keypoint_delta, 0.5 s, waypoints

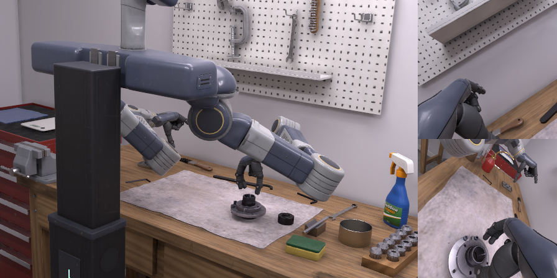R 154 578 1601, 0 100 -1, -65 1 76, 49, tips 15 14 125, 24 78 126, 6 78 126, -10 40 66, -22 39 59. L -79 516 1980, 52 78 33, -55 61 -57, 69, tips 15 10 123, 15 -104 124, 6 -43 75, -10 -41 67, -21 -39 59. Base. Camera 677, 1 26 97, 100 -4 0

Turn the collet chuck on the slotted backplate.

R500502500499501507499499495t500503500i499500500m500500499r500500500l501500499 L499500500499502497504497502t500500500i500500500m500500500l500500500 B500500500
